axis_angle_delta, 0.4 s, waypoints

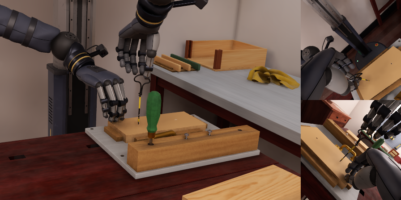R 432 -92 37, 36 14 -92, 87 32 38, 1, tips 15 39 124, 21 55 125, 4 55 125, -12 56 122, -27 58 110. L 464 -46 152, 0 0 -100, 99 -14 0, 29, tips 15 -25 124, 21 -69 125, 4 -69 125, -13 -69 121, -27 -71 109. Base. Camera 1334 -536 391, -82 49 -29, 49 87 7

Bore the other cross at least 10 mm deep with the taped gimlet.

right position: -0.1 -0.1 -0.8; rotation: -0.41 0.90 -0.16 0.5; gripper: 1.6; thumb: 0.0 -1.5 0.3
left position: 0.1 0.0 1.3; rotation: 0.36 0.85 0.37 0.1; gripper: 2.9; thumb: 0.0 0.0 0.1; index: 0.0 0.0 0.0; middle: 0.0 0.0 0.0; ring: 0.0 0.0 0.0; little: 0.0 0.0 0.0
